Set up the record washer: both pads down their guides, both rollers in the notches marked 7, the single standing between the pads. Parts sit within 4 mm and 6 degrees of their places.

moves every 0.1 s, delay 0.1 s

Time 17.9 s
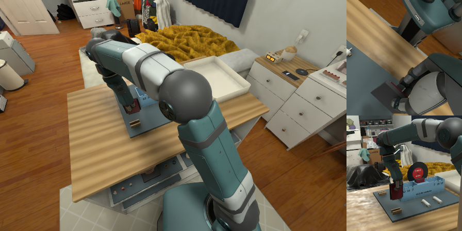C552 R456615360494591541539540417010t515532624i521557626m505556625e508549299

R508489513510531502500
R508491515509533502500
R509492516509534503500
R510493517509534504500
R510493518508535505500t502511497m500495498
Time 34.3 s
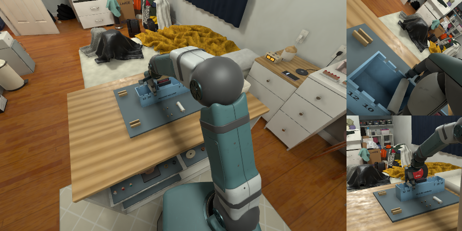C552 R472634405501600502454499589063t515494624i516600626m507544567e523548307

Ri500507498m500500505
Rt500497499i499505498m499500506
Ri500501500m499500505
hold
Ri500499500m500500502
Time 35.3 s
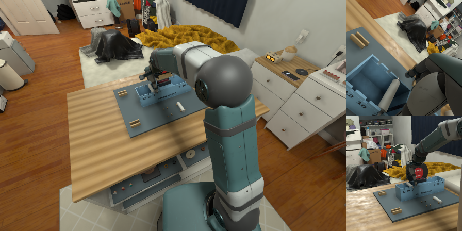C552 R478625402503600503453499588070t515487623i516601625m506544574e529542300

R548493478502499494500
R547498478502499494500
R547504479502500494500
R541517483501501495500
R532530487
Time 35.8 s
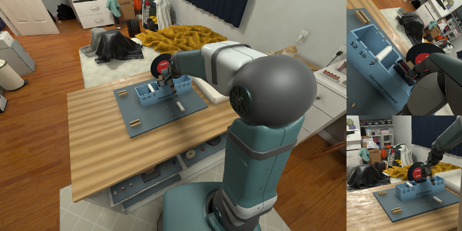C552 R500622392512599508452499588070t515487623i516601625m506544574e537536288

R524540491500502498500
R518545494500502499500
R512534496500502500500
R505516498
hold
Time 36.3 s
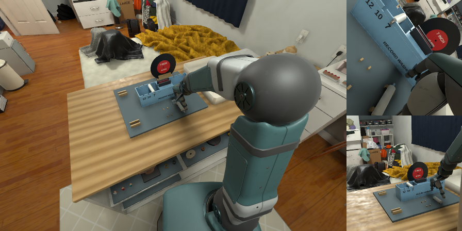C552 R512641387515599508455500589070t515487623i516601625m506544574e538537290

hold
hold
hold
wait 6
R501510501
R501519501
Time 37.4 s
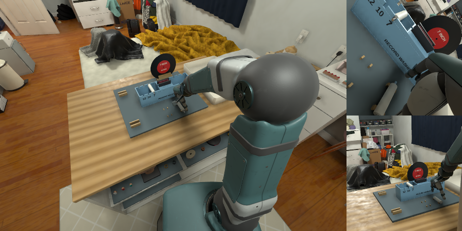C552 R512643387515599508455500589070t515487623i516601625m506544574e538538292

R500522501
R500520501
R500513500
hold
hold
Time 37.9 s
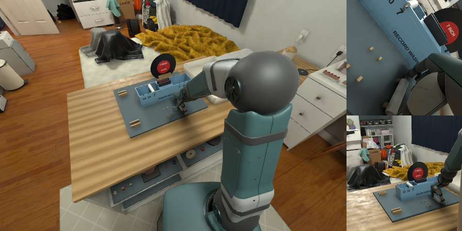C552 R512651387515599508455500589070t515487623i516601625m506544574e537540296

hold
hold
hold
R500502500t500510501i500496500
R500503500
R501503500t500509501i500499500
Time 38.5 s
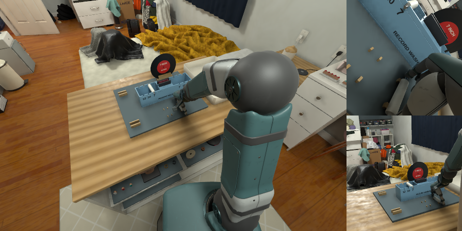C552 R512651387515599508455500589063t515493623i515598626m506544574e536540297

Rt500504502
Rt500507502i500498501m500500497
hold
Rm500500497
R500502501t500506501i500496501m500500497
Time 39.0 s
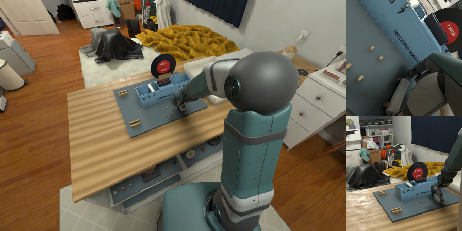C552 R513651387515599508455500589062t515495624i515599626m506544571e537540297

hold
Rt500505501m500500497
R500500501
R500490501m500500497
R501477502500500499500
R506465505
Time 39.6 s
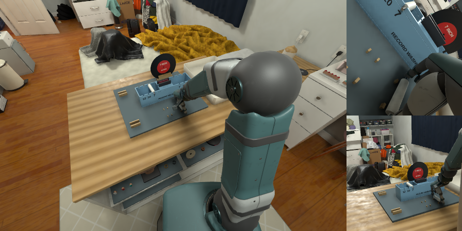C552 R513646388515598508455500589062t515495625i515599626m506544567e537538294

R509458510501500498500
R509457517
R506462524501500498500
R498475535
R490489543500500500500
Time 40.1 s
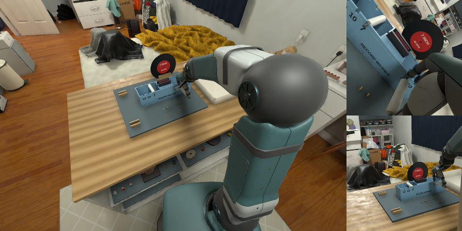C552 R516626397518598509455500589062t515495625i515599626m506544566e539537289

R485500547
R484505546500500501500
R484510540
R486512532
R491509518501500501500
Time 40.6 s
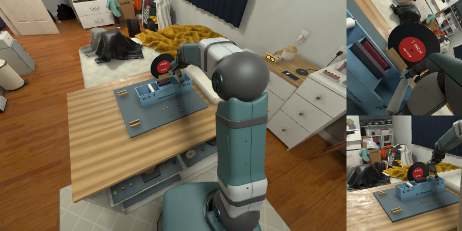C552 R508627420517598508455501589062t515495625i515599626m506544566e535546308

hold
hold
hold
R500505500502499500500
R500509500503499500500
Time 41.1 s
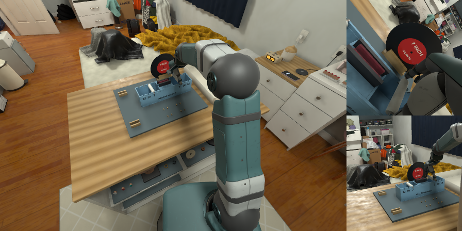C552 R506629423516598509455499589062t515495625i515599626m506544566e533549313

R500510500
R500509500
R500506500
R500504500
hold
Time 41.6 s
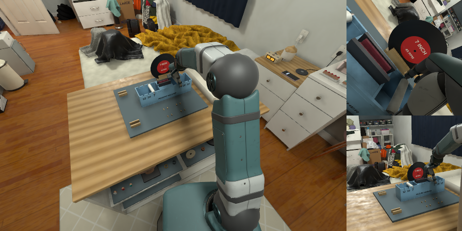C552 R506633423516598511454497589062t515495625i515599626m506544566e533550313

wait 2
R500502500t499502500i500497500
R501503500t500501500i500499500
Rt500498500i500502499
Rt500496500i500504499
R500501499t500496499
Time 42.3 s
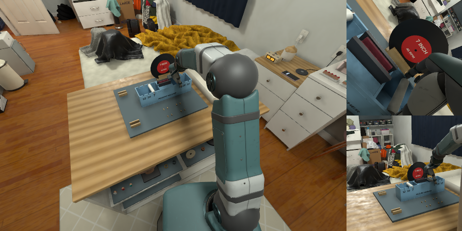C552 R506633423516598511454497589063t515494624i516600625m506544566e533550313

Rt500496499m500500502
Ri500502499m500500505
Rm500500506
Rm500500505
Ri500502500m500500503
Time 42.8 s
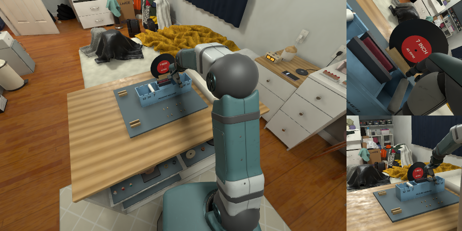C552 R506633423516598511454497589070t515488623i515604624m506544571e533550313

Rm500500502
hold
Rm500500501
hold
R500494500
R500485500
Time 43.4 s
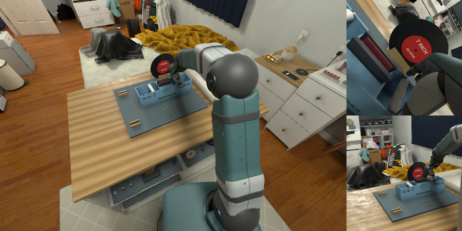C552 R506633423516598511454497589071t515488623i515606624m506543574e533550313

R500479500
R500478500
R500485500
hold
R500500500
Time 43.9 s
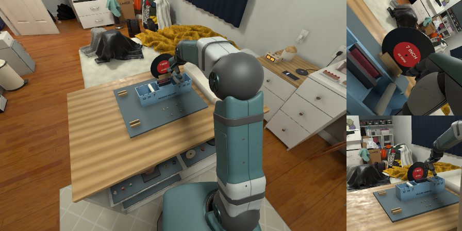C552 R506624423516598511454497589071t515488623i515606624m506544574e534548311

hold
hold
Rm500500502
Ri502500500m499501515
Ri504500501m498519539
Ri505500500m498543547
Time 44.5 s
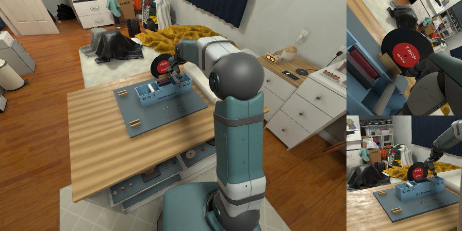C552 R506623423516598511454497589071t515488623i516605624m506543583e534547311

Rm499554534
Rm500541513
Ri501503499m500523501
Rm500513500
Rt500502501i501500500m500498500
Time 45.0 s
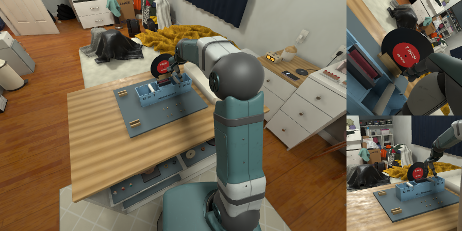C552 R506623423516598511454497589096t515488623i521603625m504602625e534548311

R496488507502500501500t500511501i500490500m500488500
R490471516504502503500t500511501m500489500
R486461521505503505500t500513501i500491499m500488500
R486459523505503506500i500491499m500488500
R485462525505503506500i500489500m500488500
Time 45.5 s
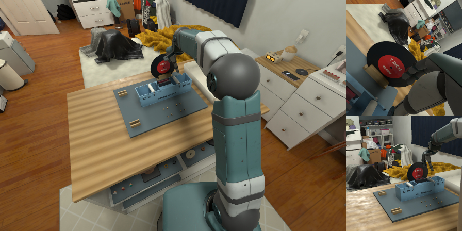C552 R501608431511598517457489590070t515503626i521590625m504587626e532549313

R482468528505502505500t500502498i500488500m500488500
R480482531504501504500t500507499i500488500m500489500
R478497533503500503500t500509500i500490500m500494500
R478509534502499502500t500511500i500495500m500496500
R479516533t500511500i500497500
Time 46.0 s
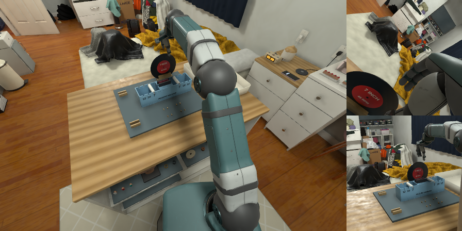C552 R490600448505597522460482590046t515512625i521573625m504573626e527564327

R486514522501499500500t500502500i500499500
R494506509t500502499i500495499m500498499
Rt500505500i500499500m500499500
Rt500505500i500498500m500499500
Rt500502500m500498500
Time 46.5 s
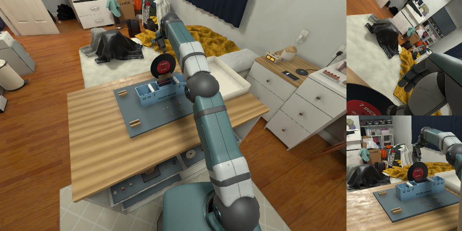C552 R486604454504597523459481589035t515520624i521570625m504571625e524575334

R501506499t500505500i500496500m500495500
R502514499t500505500i500496500m500495500
R501518499i500496500m500495500
R501516499t500505500i500496500m500495500
R500515499t500505500i500496500m500495500
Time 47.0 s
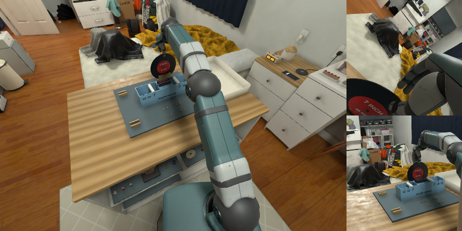C552 R486609454504597523459481589025t515525624i521566625m504565625e524573333

R500514500t500505500i500496500m500495500
R500511500t500505500i500495500m500495500
Rt500505500i500495500m500495500
Rt499505500i500495500m500495500
Rt499505500i500495500m500495500
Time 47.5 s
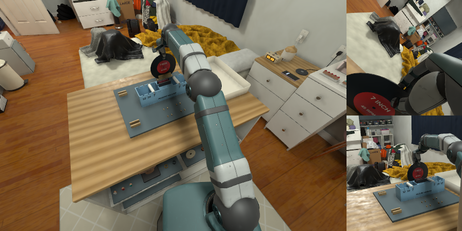C552 R486613454504597523459481589010t516533625i521559625m504557626e524572333

Rt500505500i500495500m500495500
Rt500505500i500495500m500495500
Rt500505500i500495500
Rt500502499i500499499m500499499
Rt501506498i500497499m500498498
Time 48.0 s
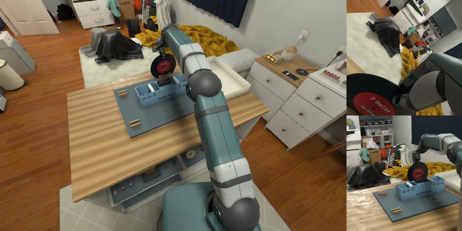C552 R486613454504597523459481589000t515538625i521552626m504553626e524572333

Rt501510496i500496497m500496497
Rt501510496i500495498
Rt501510497i499495498m500495498
hold
hold
R501490499i500495498
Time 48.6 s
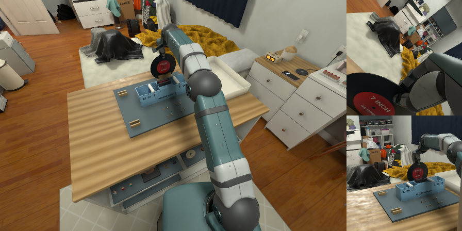C552 R486613454504597523459481589000t515539624i520552625m504552626e524572333

R501478499
R501472499
R500471496500501501500
R501468485499501501500
R503464472
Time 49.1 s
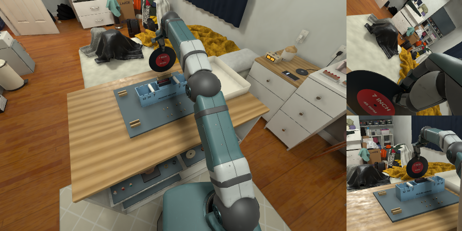C552 R487599451504597522460481590000t515539624i521552625m504551625e525570331

R504466464498500501500
R503471462497501501500
R503480462497500501500
R504488462497500501500
R504495462
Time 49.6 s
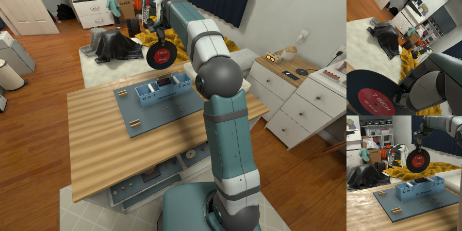C552 R488585433502598519460483590000t515539624i521552625m504551625e528553317

R503500464497500500500
R503503464497500500500
R503504467498500500500
R501503479498500500500
R500502493
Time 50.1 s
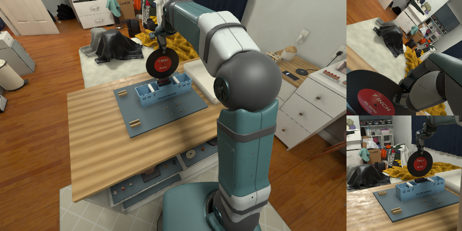C552 R490585415501599516460486591000t515539624i521552625m504551625e533541299

hold
hold
R498501499500497497500
R496502499500494494500
R496503499500492493500
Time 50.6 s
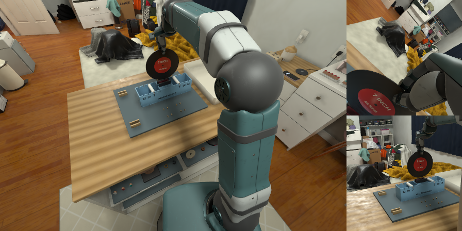C552 R490586414504599515457488590000t515539624i521552625m504551625e533541298

R496503499500493494500
R498505499500496496500
R499508499
R500509500500500500500
R500509500t500510496m501496498
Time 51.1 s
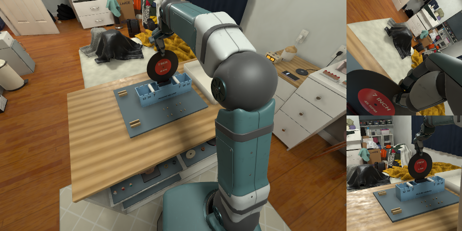C552 R489588414510598515449492586000t515539624i521552625m504551625e532542300

R500506500
hold
hold
R500506500
R501512500
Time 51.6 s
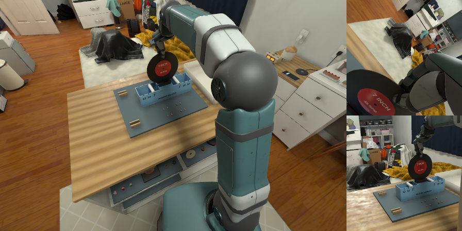C552 R488590414509598515449492586000t515539624i521552625m505551625e532542299

R501518500
R500521500
R500521500
R500518500
R500511499
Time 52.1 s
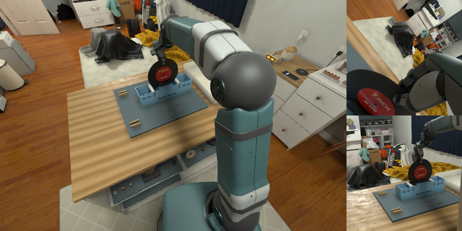C552 R489600414509598515449492586000t515539624i521552625m505551625e532542300

hold
hold
hold
R501502501t500508498i500496499
R501503501t500503499i500499499m500499499
Rt500499500i500501500m500501500
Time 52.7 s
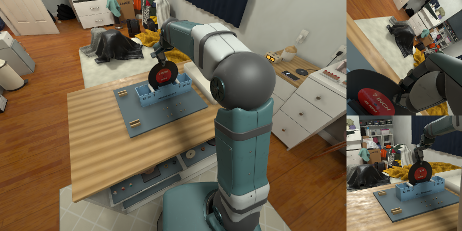C552 R489601414510598515449492586000t515539624i521552625m505551625e531542300

Rt500497500i500503500m500504500
Rt500495500i500505500m500505500
Rt500489500i500511500m500512500
Rt500492500
Rt500495500
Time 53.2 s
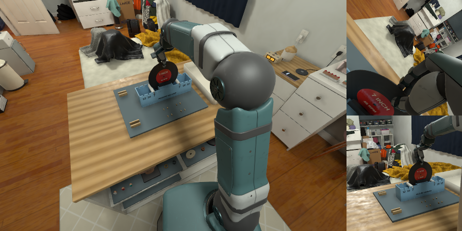C552 R489601414510598515449492586017t515530624i521562625m505562625e531542300

Rt500499500
R500499500t500496500i500505500m499505500
R500487500t500484500i500517500m499516500
R501473499t500480500i500520500m500520500
R503466494499501500500
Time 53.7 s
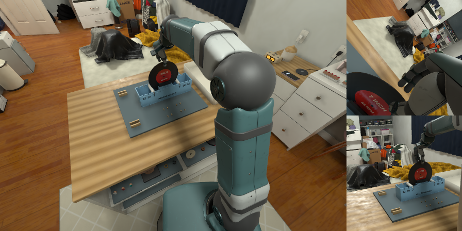C552 R489597414509598515449492586039t515520625i521574625m504574626e532542300

R506468488498502501500
R513476477497505503500
R519483467495508504500
R522488461494509505500
R522490460494509505500
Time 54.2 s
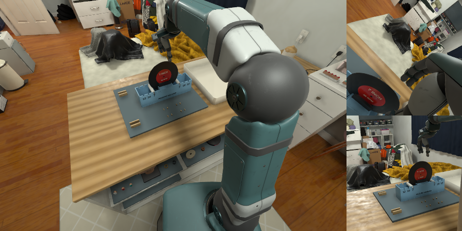C552 R496583400505600508459495591062t515508624i521585625m504586625e537536287

R522490460494510504500
R521490463494509504500
R513495477496506502500
R505499492
hold
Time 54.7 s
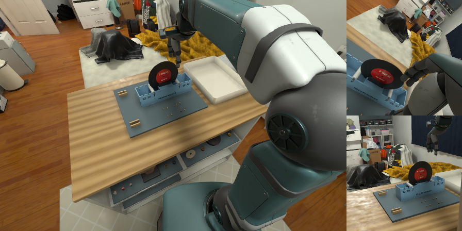C552 R504579385500600501471499596062t515508624i521585625m504586625e542533274

R500502501
hold
hold
hold
hold
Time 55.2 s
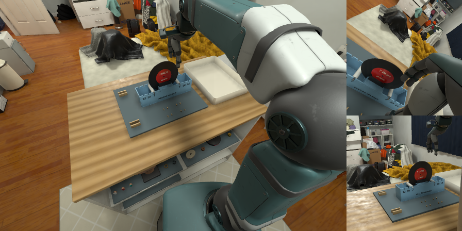C552 R504579385500600500471500596062t515508624i521585625m504586625e542533274

hold
hold
hold
hold
hold
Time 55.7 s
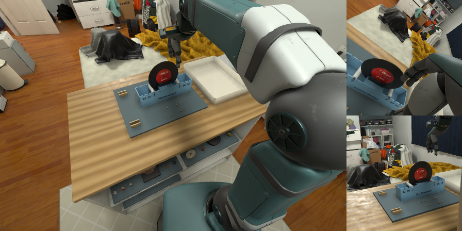C552 R504579385500600500471500596062t515508624i521585625m504586625e542533274

done
